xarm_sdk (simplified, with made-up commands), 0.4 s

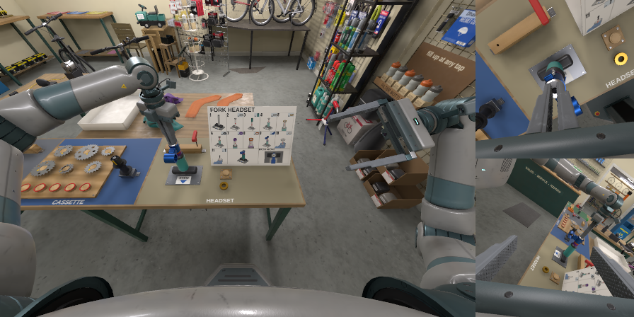R 432 -274 390, -9 96 -27, 89 19 40, 128. L 607 268 230, 1 0 -100, -37 -93 0, 9. Base. Head 0 50. Camera 134 -2 679, 64 0 -77, 0 -100 0
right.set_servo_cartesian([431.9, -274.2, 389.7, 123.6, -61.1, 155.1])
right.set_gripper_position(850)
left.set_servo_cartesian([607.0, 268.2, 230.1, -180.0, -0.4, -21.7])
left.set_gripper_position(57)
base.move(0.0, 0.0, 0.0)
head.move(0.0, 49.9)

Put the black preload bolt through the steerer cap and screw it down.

right.set_servo_cartesian([431.6, -273.9, 389.8, 123.6, -61.0, 155.1])
left.set_servo_cartesian([604.8, 270.4, 230.4, -179.7, 0.1, -81.6])
left.set_gripper_position(0)
base.move(-0.2, 0.0, 0.0)
